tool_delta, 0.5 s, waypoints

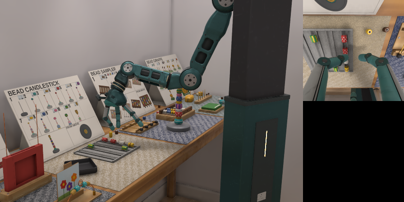R -139 485 1614, 7 100 -3, 85 -4 52, 92, tips 0 -24 152, 21 12 152, -100 58 134. Base. Camera 560, 0 23 97, 100 -1 0

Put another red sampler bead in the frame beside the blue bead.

R482475526501500500501t500499500i500500500m500500500 B500500500
